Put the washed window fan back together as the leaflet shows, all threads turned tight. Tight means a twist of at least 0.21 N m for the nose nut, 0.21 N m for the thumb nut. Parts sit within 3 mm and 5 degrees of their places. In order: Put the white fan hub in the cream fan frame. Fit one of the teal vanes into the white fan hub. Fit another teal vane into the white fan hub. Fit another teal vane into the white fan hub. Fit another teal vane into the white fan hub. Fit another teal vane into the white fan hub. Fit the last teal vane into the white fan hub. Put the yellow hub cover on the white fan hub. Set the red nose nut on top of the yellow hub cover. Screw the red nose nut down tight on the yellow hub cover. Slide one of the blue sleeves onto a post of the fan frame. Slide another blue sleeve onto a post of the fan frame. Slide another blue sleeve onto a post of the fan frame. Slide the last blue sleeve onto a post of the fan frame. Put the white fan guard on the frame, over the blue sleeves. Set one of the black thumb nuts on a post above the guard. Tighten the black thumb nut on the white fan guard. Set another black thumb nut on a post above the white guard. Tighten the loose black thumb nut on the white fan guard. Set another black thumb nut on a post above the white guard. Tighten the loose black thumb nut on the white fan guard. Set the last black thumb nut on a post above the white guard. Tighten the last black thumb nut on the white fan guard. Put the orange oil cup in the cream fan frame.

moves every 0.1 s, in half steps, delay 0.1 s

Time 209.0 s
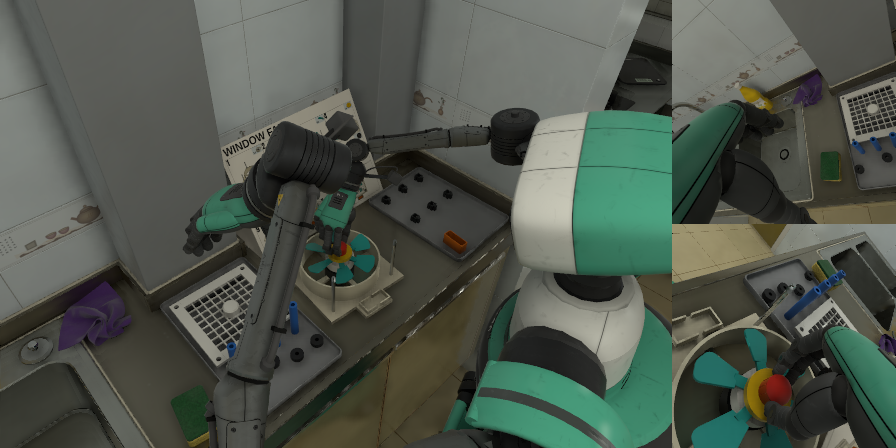C543 R504711457500600500448500414023t515528624i523567625m506566625r490541564l479539557e596645471 L474618361500600501587500450096t515512623i521394624m504394625r487393622l472396602e481623283

R499496498500590500500t502523492i499489497m500489496r500500497l501500498
R501496498500586500500t502525491m500488495l500500498
R499498498500582500500t503528489i498487496m499487494r500500497l500500498
R499498498500578500500t504531488i498486496m500485494l500500498e521482500
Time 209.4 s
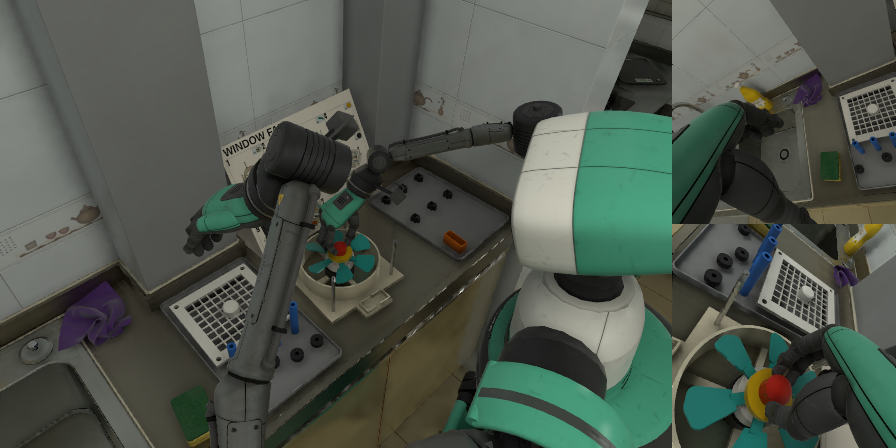C543 R504712457501600500408501461023t514528624i524567625m506566625r490540561l479539555e607642472 L474618361500600501587500450096t515512623i521394624m504394625r487393622l472396602e481623283

R499498496500576500500r500501497l500501498e515496500
R499498496500580500500l500501498e508524498
R499498498499584498500r500501498
R498498501499592498500e474530497
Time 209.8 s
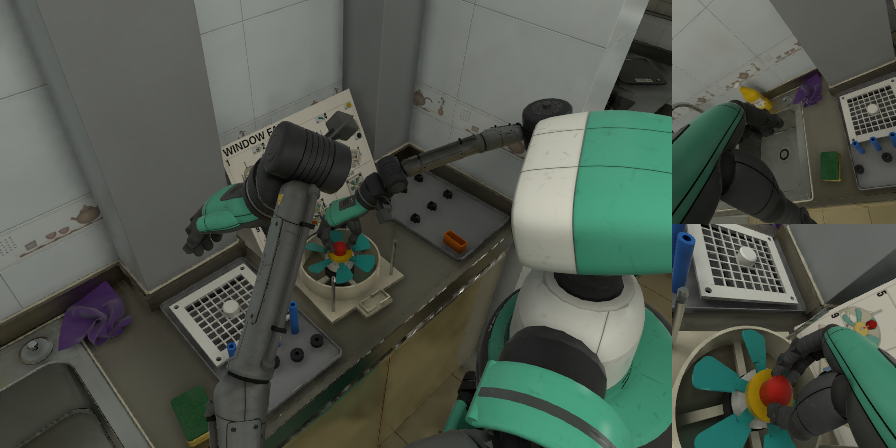C543 R504712457500600500401500510022t512528624i524565625m507566625r490541558l479540552e609643472 L474618361500600501587500450096t515512623i521394624m504394625r487393622l472396602e481623283

R498498501499594498500t508531488m499484493r500501499l500501499
R498498501500582500500
R498498501502562499500
R501498502501552498500t511532487r499501499l500501500
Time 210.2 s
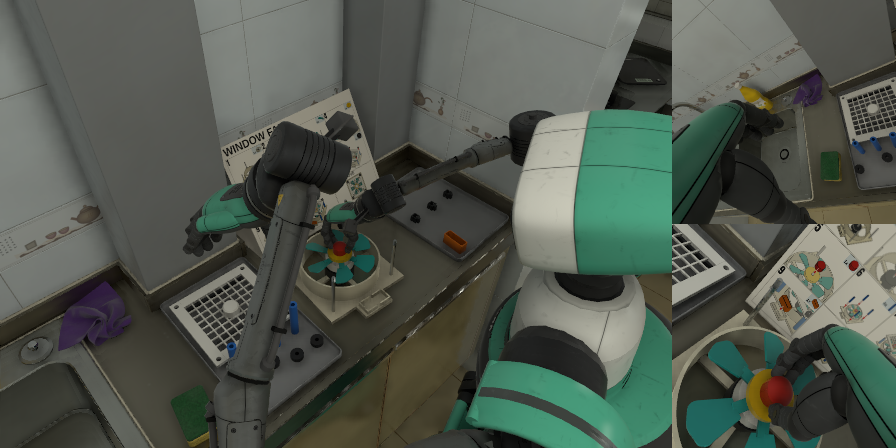C543 R504712457499600499429500570022t510528624i524565625m507566625r490542557l478541551e600650471 L474618361500600501587500450096t515512623i521394624m504394625r487393622l472396602e481623283

R501498502499550496500
R501498502499550496500
R501498502501548498500t513532487i497488496e456506492
R501498502501532498500
